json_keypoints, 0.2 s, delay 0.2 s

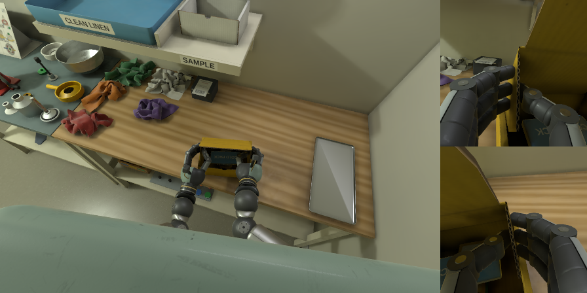R 521 -51 142, 94 -3 -34, -5 -100 -4, 0, tips 0 -9 144, 23 4 144, 0 6 146, -23 8 146. L 508 145 143, 99 -9 9, -10 -99 3, 0, tips 0 8 144, 23 -6 146, 0 -8 146, -23 -8 145. Base. Head 8 59. Camera 120 11 838, 51 8 -86, 15 -99 0
{"right": {"points": [407.8, -46.5, 182.6, 521.1, -40.6, 142.2, 520.1, -60.6, 141.4], "thumb": [0.0, -9.3, 144.0], "index": [23.0, 4.0, 144.1], "middle": [0.0, 5.8, 145.5], "ring": [-23.0, 7.8, 146.5]}, "left": {"points": [388.6, 155.9, 132.1, 506.6, 134.8, 143.5, 508.6, 154.7, 142.8], "thumb": [0.0, 8.2, 143.9], "index": [23.0, -6.3, 145.9], "middle": [0.0, -7.5, 145.7], "ring": [-23.0, -8.5, 145.4]}, "base": [0.0, 0.0, 0.000], "head": [0.147, 1.028]}

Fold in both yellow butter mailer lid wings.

{"right": {"points": [405.4, -43.5, 178.0, 519.2, -38.0, 139.0, 518.2, -58.0, 138.5], "thumb": [0.0, 9.7, 133.7], "index": [23.0, -7.1, 139.5], "middle": [0.0, -5.3, 140.5], "ring": [-23.0, -1.2, 142.3]}, "left": {"points": [387.2, 154.0, 123.4, 504.2, 131.5, 141.0, 506.4, 151.8, 140.6], "thumb": [0.0, -11.0, 133.3], "index": [23.0, 8.2, 138.3], "middle": [0.0, 1.8, 142.1], "ring": [-23.0, -0.9, 142.7]}, "base": [-0.1, -0.1, 0.000]}
